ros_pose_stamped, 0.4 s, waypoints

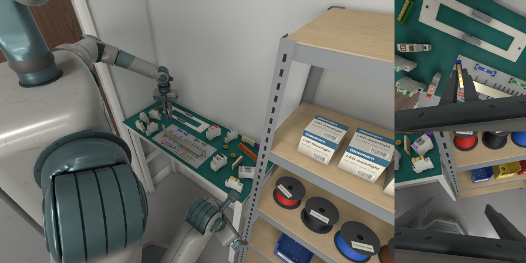R 372 -161 133, 46 12 -88, 3 -99 -12, 128. L 458 581 99, 0 0 -100, 76 -65 0, 13. Base. Camera 122 -442 883, 34 67 -66, 87 -49 -5
right_pose: {position: {x: 0.3724, y: -0.1615, z: 0.1328}, orientation: {x: -0.969, y: 0.000, z: -0.239, w: 0.060}}
right_gripper: {position: 0.1280}
left_pose: {position: {x: 0.4584, y: 0.5806, z: 0.0989}, orientation: {x: -0.907, y: -0.421, z: 0.000, w: 0.001}}
left_gripper: {position: 0.0128}
base: {forward: 0.0000, left: 0.0000, turn_left: 0.000}

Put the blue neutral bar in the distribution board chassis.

right_pose: {position: {x: 0.3726, y: -0.1613, z: 0.1327}, orientation: {x: -0.969, y: 0.000, z: -0.239, w: 0.061}}
left_pose: {position: {x: 0.4930, y: 0.5190, z: 0.0632}, orientation: {x: -0.670, y: -0.743, z: -0.001, w: -0.001}}
left_gripper: {position: 0.0004}
base: {forward: 0.0000, left: -0.0002, turn_left: 0.000}
